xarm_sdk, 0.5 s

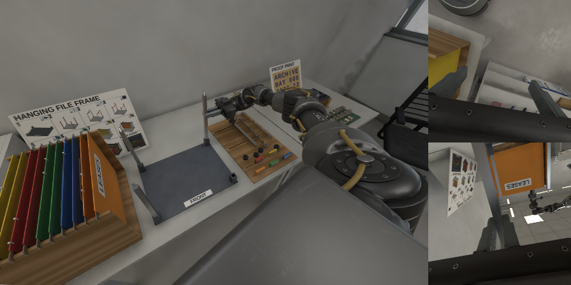R 597 -385 195, 15 99 0, -99 15 0, 13. L 409 442 302, 0 0 -100, 0 100 0, 110. Base. Head -38 47. Camera 113 -49 642, 54 -42 -73, -62 -79 0
right.set_servo_cartesian([596.6, -385.1, 194.7, -137.4, 89.9, -56.1])
right.set_gripper_position(102)
left.set_servo_cartesian([408.5, 441.6, 302.4, 180.0, 0.0, -180.0])
left.set_gripper_position(850)
base.move(0.0, 0.0, 0.0)
head.move(-38.0, 47.0)

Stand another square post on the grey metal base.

right.set_servo_cartesian([596.2, -386.0, 182.2, -130.9, 89.9, -49.6])
right.set_gripper_position(1)
left.set_servo_cartesian([408.4, 442.0, 302.3, 180.0, 0.0, -180.0])
